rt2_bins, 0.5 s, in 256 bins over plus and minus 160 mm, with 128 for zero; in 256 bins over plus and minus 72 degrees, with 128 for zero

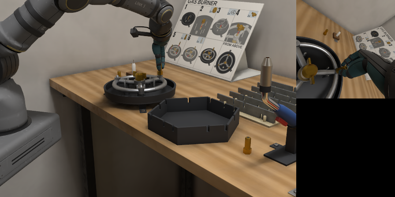R 499 -278 945, -1 -1 -100, 97 23 -1, 10, tips 13 29 105, 18 53 105, 3 50 105. Base. Camera -659 -649 1255, 89 32 -33, 33 -94 -2

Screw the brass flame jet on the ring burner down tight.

0 128 127 128 128 129 141 255 128 132 127 128 126 128 129 126 128 128 128 128
